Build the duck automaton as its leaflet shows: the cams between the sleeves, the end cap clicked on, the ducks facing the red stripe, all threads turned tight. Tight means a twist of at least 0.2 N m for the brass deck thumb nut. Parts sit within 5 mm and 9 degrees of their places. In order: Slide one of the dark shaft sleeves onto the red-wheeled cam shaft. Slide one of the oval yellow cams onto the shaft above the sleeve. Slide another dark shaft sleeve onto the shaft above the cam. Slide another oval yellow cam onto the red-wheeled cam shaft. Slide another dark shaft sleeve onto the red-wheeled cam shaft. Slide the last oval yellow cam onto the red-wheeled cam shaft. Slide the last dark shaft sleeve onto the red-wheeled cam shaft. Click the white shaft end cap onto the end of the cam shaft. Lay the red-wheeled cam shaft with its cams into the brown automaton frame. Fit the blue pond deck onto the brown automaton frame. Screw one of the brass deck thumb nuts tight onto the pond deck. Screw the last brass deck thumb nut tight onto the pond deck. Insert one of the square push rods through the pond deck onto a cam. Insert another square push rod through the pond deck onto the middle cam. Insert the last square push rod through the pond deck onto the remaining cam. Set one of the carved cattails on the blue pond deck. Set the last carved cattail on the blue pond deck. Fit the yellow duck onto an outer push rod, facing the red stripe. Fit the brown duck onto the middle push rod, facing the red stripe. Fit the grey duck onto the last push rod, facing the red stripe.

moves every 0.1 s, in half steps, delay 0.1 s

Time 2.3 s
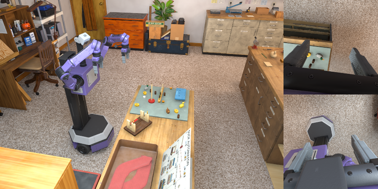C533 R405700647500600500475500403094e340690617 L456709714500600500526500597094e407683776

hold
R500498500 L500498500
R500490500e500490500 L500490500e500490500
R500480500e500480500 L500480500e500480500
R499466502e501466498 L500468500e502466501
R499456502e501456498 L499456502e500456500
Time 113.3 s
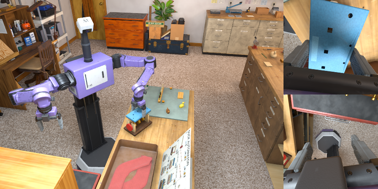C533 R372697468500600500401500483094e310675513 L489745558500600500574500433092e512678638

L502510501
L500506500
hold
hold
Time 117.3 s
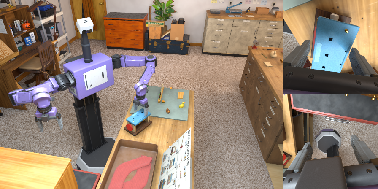C533 R372697467500600500401500483094e310675513 L496745569500600500579500439061e514679650

L566500619502470501479
L565502620502468501500
L565502618502466501500
L565500618500462500500e469514622
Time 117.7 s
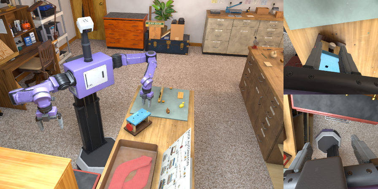C533 R372697468500600500401500483094e310675513 L507744588500600499589500454040e513679672

L565502620500460500500
L567500622503458500500
L567500622503458500500
L566500619503458500500
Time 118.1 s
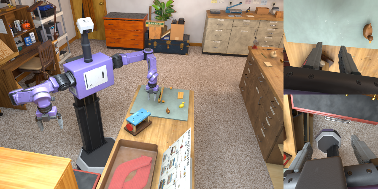C533 R372697468500600500401500483094e310675513 L518744608500600500597500476040e506682691

L566502619500456500500
L566500619500456500500
L565502620502456501500
L566502619503456500500
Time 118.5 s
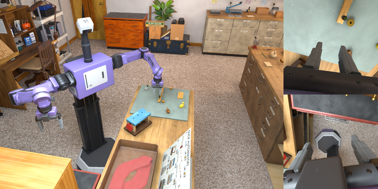C533 R372697468500600500401500483094e310675513 L529744628500600499600500502040e496685706

L566506619503456500500
L566510619501456498500e453506543
L565516618500458500500e461502533
L563524616500460500500e465504527
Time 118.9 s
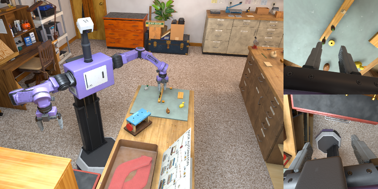C533 R372697468500600500401500483094e310675513 L541746648500600499596500527040e488687713

L564532615501462498500
L563538614501464498500
L562544611501464498500
L561548610500468500500
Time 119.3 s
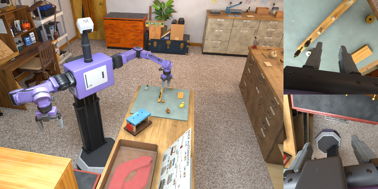C533 R372697468500600500401500483094e310675513 L551752667500600499588500547040e484688716

L561548610501470498500
L557548602501474498500
L551544593501478498500
L542542571501484498500
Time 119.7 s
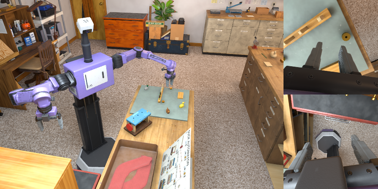C533 R372697468500600500401500483094e310675513 L562761687500600500578501562040e485688715

L527542547
L515536524501496498500
L506522509
hold
